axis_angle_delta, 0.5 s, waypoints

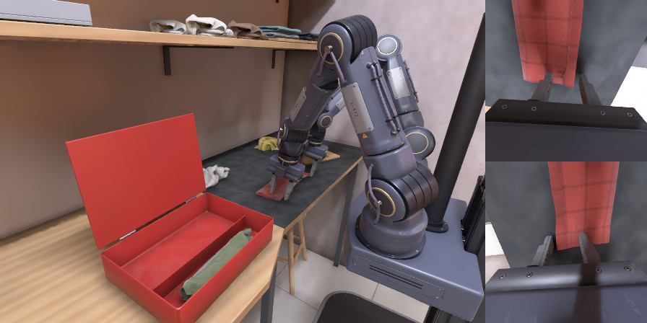R 400 -144 25, 14 0 -99, 99 -1 14, 44. L 400 87 25, 14 0 -99, -99 1 -14, 44. Base. Camera 57 845 471, 51 -77 -38, -83 -56 2

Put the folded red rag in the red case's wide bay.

right position: 0.3 0.0 -1.0; rotation: -0.14 0.99 0.04 0.2; gripper: 3.2
left position: 0.3 0.0 -0.9; rotation: 0.39 0.62 -0.68 0.1; gripper: 3.1
